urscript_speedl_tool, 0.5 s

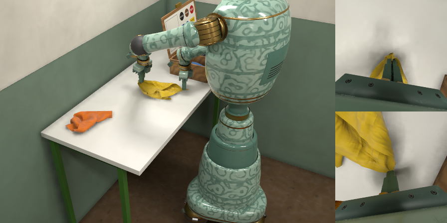R 90 1062 1761, 0 100 0, 17 0 99, 0. L -149 1019 1775, -11 99 13, 61 -4 80, 2. Base. Camera 1075, 0 57 82, 100 0 0

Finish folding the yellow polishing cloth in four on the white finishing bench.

speedl(in_tool([0.000, 0.000, 0.000, 0.00, 0.00, 0.00]), a=5) # right
rq_move(255) # right
speedl(in_tool([0.011, 0.018, 0.029, -0.02, 0.07, 0.03]), a=5) # left
rq_move(255) # left
set_base([0.000, 0.000, 0.000])
